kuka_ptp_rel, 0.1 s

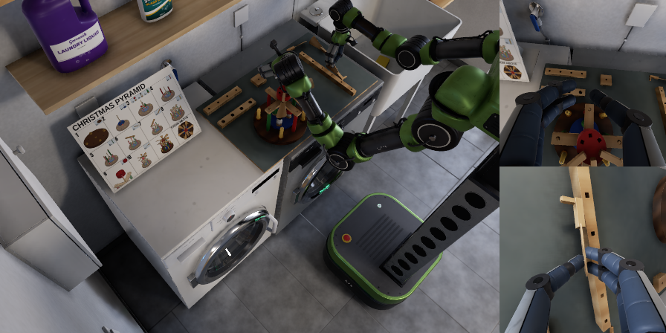R joints -2 43 52 -10 -108 -94, 660 -151 905, -21 50 -84, 8 86 50, 0, tips 0 -4 144, 12 10 146, -12 9 146. L joints 13 26 115 49 -100 87, 677 252 1143, 71 0 -70, 0 -100 0, 17, tips 0 18 145, 12 -17 147, -12 -16 147. Torso joints 639. Base. Camera -33 1015 2198, 37 -36 -86, -68 -73 1

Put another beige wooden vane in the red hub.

R: PTP_REL {A1 1.23, A2 0.42, A3 0.53, A4 6.01, A5 0.26, A6 -0.47}
L: GRIP(17.3)
